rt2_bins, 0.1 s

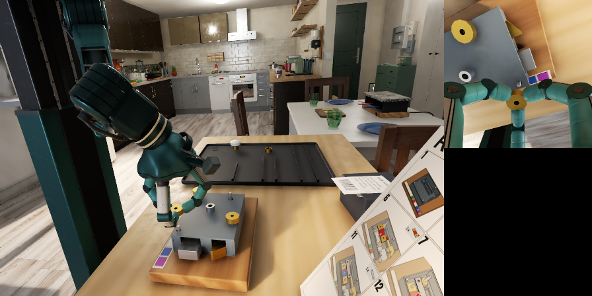R 476 -305 893, -1 5 -100, -70 -71 -2, 19, tips 0 -19 135, 14 8 135, -17 10 136. Base. Camera 698 -647 1154, -32 89 -33, 95 32 -7

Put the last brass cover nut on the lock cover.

0 128 128 128 128 128 128 248 128 128 128 128 128 128 128 128 128 128 128 128
